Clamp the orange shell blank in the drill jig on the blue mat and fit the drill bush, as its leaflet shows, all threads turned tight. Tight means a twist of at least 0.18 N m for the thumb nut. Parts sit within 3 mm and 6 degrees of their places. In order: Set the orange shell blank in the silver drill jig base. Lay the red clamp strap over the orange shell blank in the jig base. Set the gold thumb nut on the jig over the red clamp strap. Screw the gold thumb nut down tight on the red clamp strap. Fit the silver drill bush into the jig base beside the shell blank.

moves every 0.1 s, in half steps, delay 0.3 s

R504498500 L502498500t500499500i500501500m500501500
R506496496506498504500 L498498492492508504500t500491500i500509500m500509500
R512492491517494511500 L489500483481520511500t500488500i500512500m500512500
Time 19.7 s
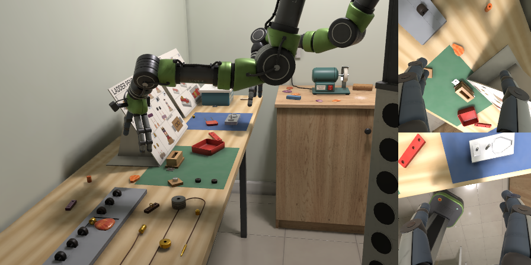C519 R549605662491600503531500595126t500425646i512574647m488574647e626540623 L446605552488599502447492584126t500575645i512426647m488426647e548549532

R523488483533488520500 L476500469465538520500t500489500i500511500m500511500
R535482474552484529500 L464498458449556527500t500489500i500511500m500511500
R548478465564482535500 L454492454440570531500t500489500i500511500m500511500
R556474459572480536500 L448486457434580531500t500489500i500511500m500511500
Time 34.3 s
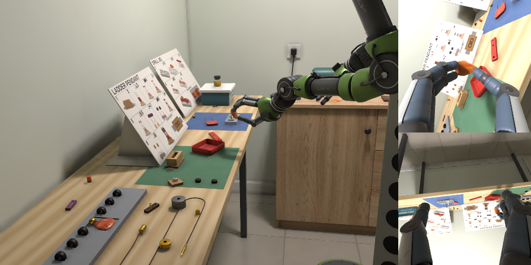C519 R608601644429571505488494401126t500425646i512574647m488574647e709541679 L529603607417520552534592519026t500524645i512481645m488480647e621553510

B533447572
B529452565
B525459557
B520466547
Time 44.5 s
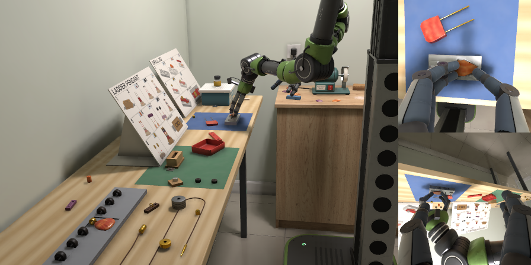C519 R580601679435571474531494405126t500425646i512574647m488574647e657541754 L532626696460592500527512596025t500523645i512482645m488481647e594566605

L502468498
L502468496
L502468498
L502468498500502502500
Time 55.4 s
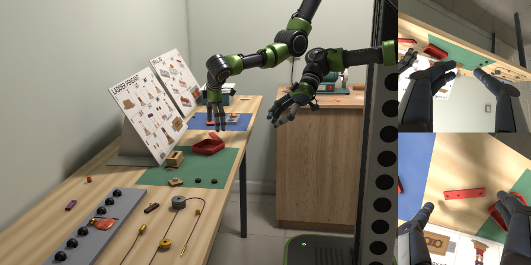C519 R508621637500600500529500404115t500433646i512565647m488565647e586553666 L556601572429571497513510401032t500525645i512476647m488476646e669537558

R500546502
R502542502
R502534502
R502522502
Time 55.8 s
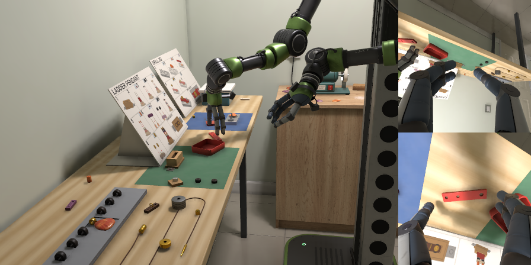C519 R508626637500600500529500404115t500433646i512565647m488565647e585552665 L556601572429571497513510401032t500525645i512476647m488476646e669537558

R502516502
R502510502
R502508502
hold
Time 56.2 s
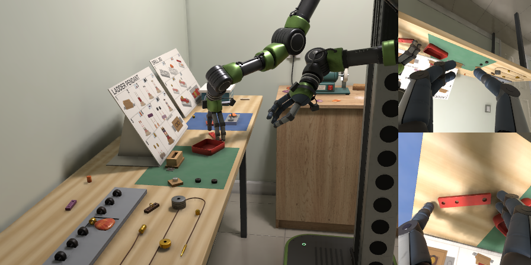C519 R508631637500600500529500404115t500433646i512565647m488565647e583551664 L556601572429571497513510401032t500525645i512476647m488476646e669537558

hold
hold
hold
Rt500505500i500496500m500496500
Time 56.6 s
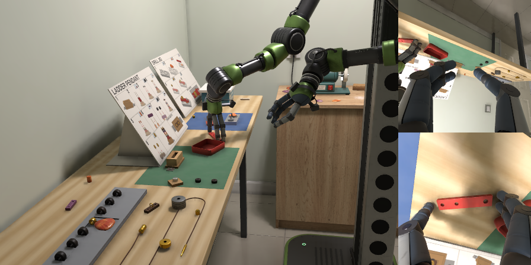C519 R508633638500600500529500404115t500433646i512565647m488565647e583550664 L556601572429571498513510401032t500525645i512476647m488476646e669537558

hold
Rt500504500i500496500m500496500
Rt500504500i500496500m500496500
Rt500504500i500496500m500496500
Rt500504500i500496500m500496500
Rt500504500i500496500m500496500
Rt500500499i500500499m500500499
Rt500504500i500498500m500498500
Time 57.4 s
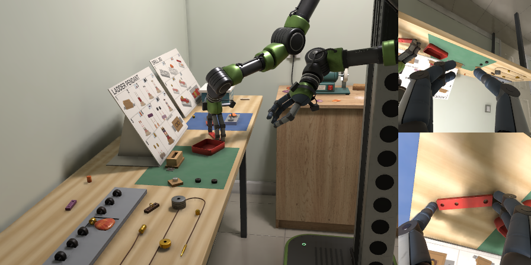C519 R508633638500600500529500404101t500441646i512559647m488559647e583550664 L556601572429571498513510401032t500525645i512476647m488476646e669537558

Rt500508501i500495501m500495501
Rt500510501i500493501m500493501
hold
R502496500t500510501i500491501m500491501
R502494500
R502488502
R502482502
R502476504
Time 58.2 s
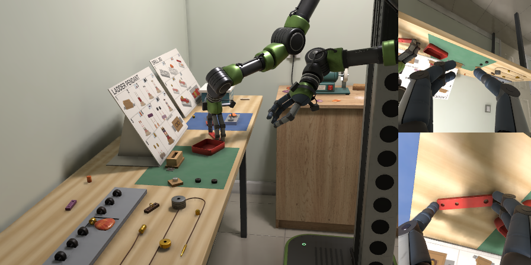C519 R508633638500600500529501404097t500443645i512557647m488557647e583550664 L556601572429571498513510401032t500525645i512476647m488476646e669537558

R502468502t500508500i500493500m500493500
R500468502
R502476502m500493500
Rt500509500
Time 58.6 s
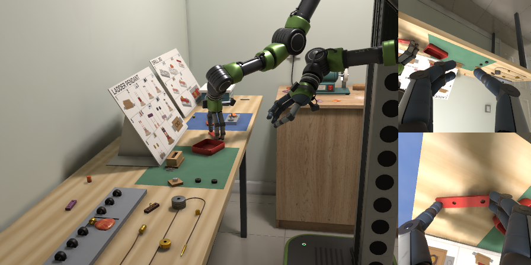C519 R508630637500600501529501404086t500449646i512552647m488552647e584551664 L556601572429571498513510401032t500525645i512476647m488476646e669537558

L504500502
hold
hold
R502482502494502506500
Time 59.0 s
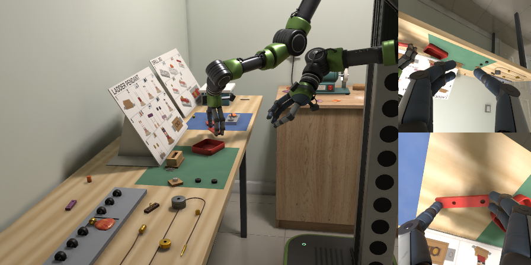C519 R508626637500600500529500404086t500449646i512552647m488552647e585552665 L556601572429571498513510401032t500525645i512476647m488476646e669537558

R502466504487508515500 L502498502
R506452508472518531500
R511446513456530544500
R517446523443544553500
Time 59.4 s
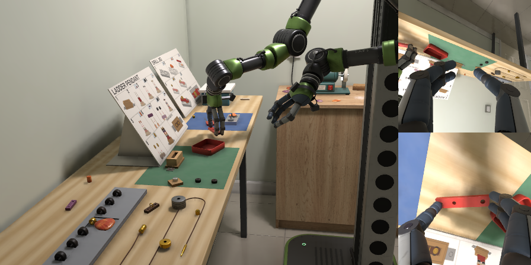C519 R508626637499600500529500404086t500449646i512552647m488552647e585552665 L556601572429571498513510401032t500525645i512476647m488476646e669537557

R520448533435554553500
R524454543430564550500
R525462549426570544500
R527472555422576536500
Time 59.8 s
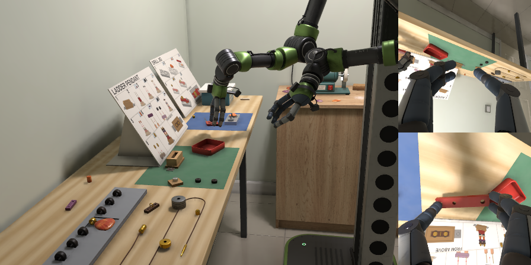C519 R508618639476595481516484403086t500449646i512552647m488552647e599561676 L556601572429571498513510401032t500525645i512476647m488476646e669537557

R529480559419582528500
R529484563419588518500
R529488563418592510500
R529490563418594502500
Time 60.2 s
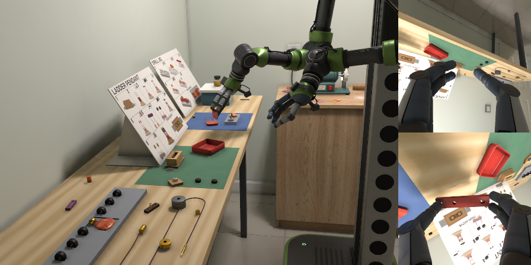C519 R511611646441571462489446416086t500449646i512552647m488552647e620568689 L556601572429571498513510401032t500525645i512476647m488476646e669537557

R527494563420596494500
R527494563421596486500
R525494561425596478500
R523496559428594470500
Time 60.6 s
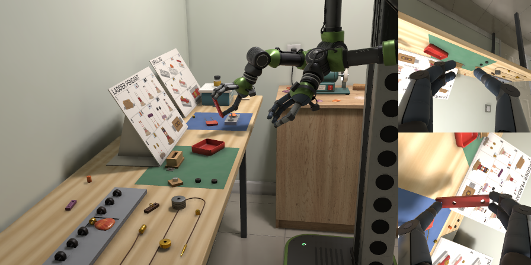C519 R516608656418549471462415464086t500449646i512552647m488552647e636568696 L556601572429571497513510401032t500525645i512476647m488476646e669537557

R523496557432592463500
R519496557436588459500
R519496557442586455500
R517496555446582453500
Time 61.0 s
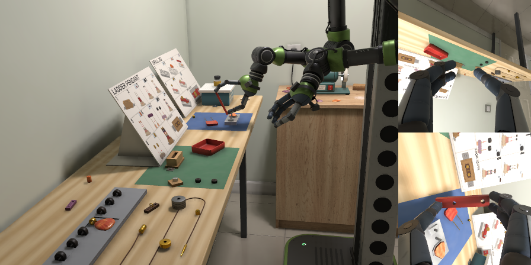C519 R520607667414551498451418528086t500449646i512552647m488552647e642567697 L556601572429571497513510401032t500525645i512476647m488476646e669537557

R517498553449580449500
R515500551453576446500
R513500549457572444500
R513502549459566444500
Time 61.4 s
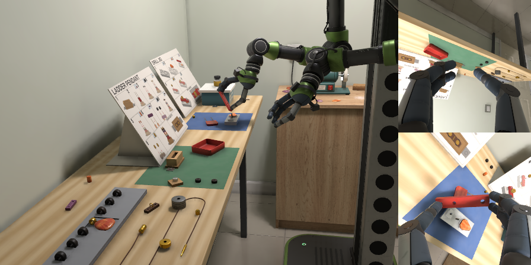C519 R523607677433573515461449577086t500449646i512552647m488552647e638568695 L556601572429571497513510401032t500525645i512476647m488476646e669537557

R510504548463564444500
R510508542467556448500
R508512532472548455500
R505520520480532469500
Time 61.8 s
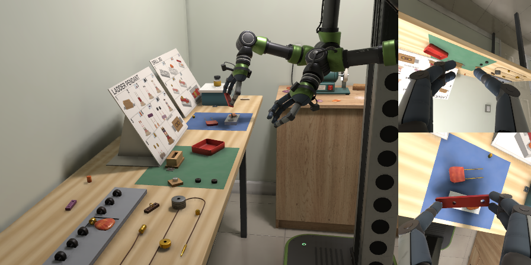C519 R527607685467593515488481597086t500449646i512552647m488552647e628568693 L556601572429571497513510401032t500525645i512476647m488476646e669537557

R505526512489520481500
R504522504
R502512502
hold
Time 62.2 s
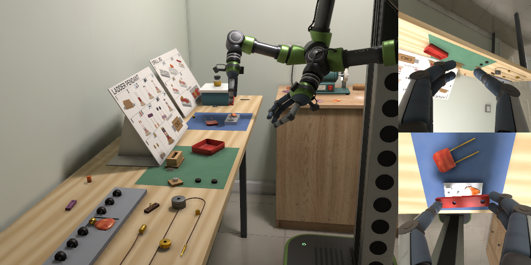C519 R528610691496600503514498599086t500449646i512552647m488552647e618567695 L556601572429571497513510401032t500525645i512476647m488476646e669537557

R500500500500500500500
hold
hold
R502510500
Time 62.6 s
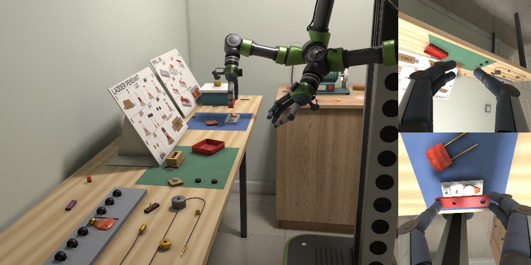C519 R529613691500600501518499598086t500449646i512552647m488552647e616567695 L556601572429571497513510401032t500525645i512476647m488476646e669537557

R502522500
R504536500
R504542500
R502536500
R502526500
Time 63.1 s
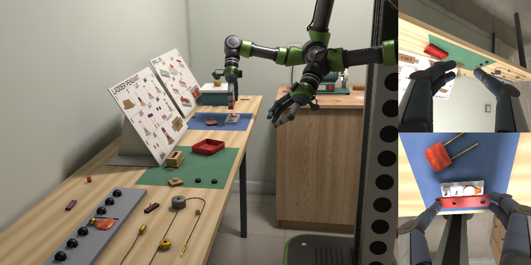C519 R529615691500600501518499598086t500449646i512552647m488552647e616567695 L556601572429571497513510401032t500525645i512476647m488476646e669537557

R502514500
R502508500
hold
hold
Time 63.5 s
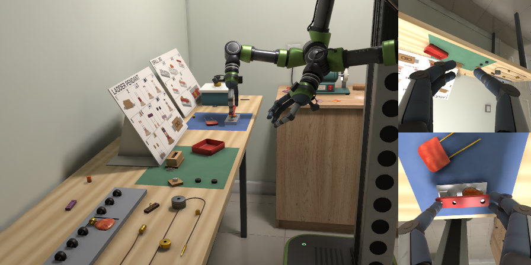C519 R529621691500600501518499598086t500449646i512552647m488552647e617567695 L556601572429571497513510401032t500525645i512476647m488476646e669537557

hold
R502500502498500500500
R502502502
R502506502498502500500
R502510500
R502512500
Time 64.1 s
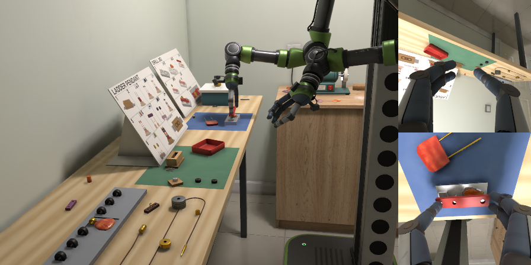C519 R529621691500600501518499598086t500449646i512552647m488552647e617567695 L556601572429571497513510401032t500525645i512476647m488476646e669537557

R502514500
R500512500
R500512500
R500512500
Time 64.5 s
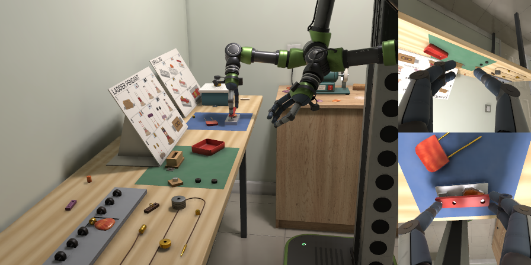C519 R529623691500600500519500598086t500449646i512552647m488552647e617567695 L556601572429571497513510401032t500525645i512476647m488476646e669537557

R502512502
R502498500
hold
hold
